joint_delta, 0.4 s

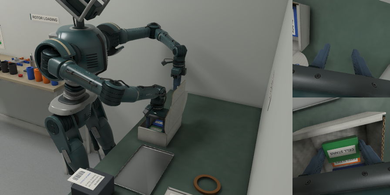R joints 77 8 -104 82 80 -74 -12, 430 23 851, -1 0 -100, -100 1 1, 74. L joints 95 67 -104 108 89 -81 41, 427 329 971, -1 1 -100, 0 100 1, 50. Torso joints 445. Base. Camera 858 -1064 1592, -37 82 -44, 91 42 3

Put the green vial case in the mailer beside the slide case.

R471490480467481531490515 B500500500
